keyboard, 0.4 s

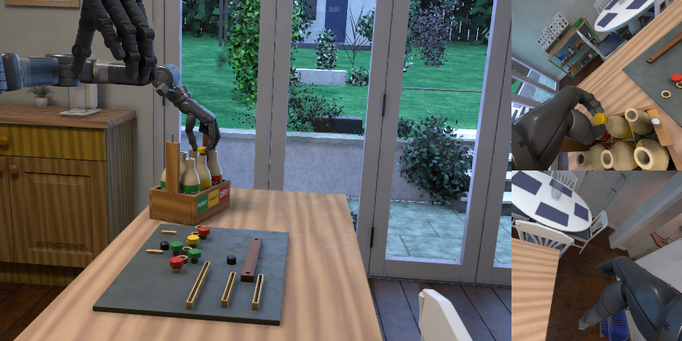R -170 34 662, 0 100 0, 85 0 -53, 96, tips 15 -12 123, 21 106 124, 4 106 125, -13 107 122, -28 104 102. L -142 292 1538, 3 100 2, -99 3 12, 20, tips 15 -29 124, 25 -63 125, 7 -65 126, -10 -43 56, -22 -42 51. Base. Camera 494, 1 23 97, 100 -4 0

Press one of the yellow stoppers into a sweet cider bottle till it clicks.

R> a1 s1 L> a2 f18 s1 x16
